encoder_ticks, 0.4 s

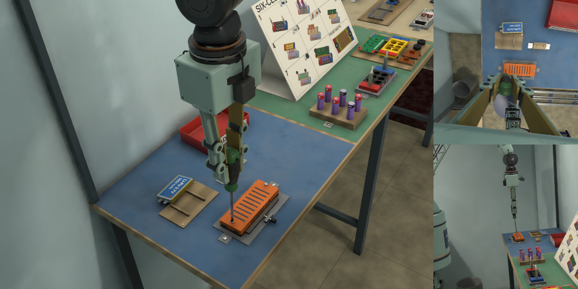R joints -11 32 128 0 20 16, 604 111 194, 0 0 -100, -8 -100 0, 30. Torso joints 220. Base. Camera 186 601 771, 52 -58 -63, -78 -61 -8
1923,2407,3507,2045,2276,2227,30,220,0,0,2048

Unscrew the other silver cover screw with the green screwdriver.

1926,2409,3507,2049,2274,1785,0,220,0,0,2048
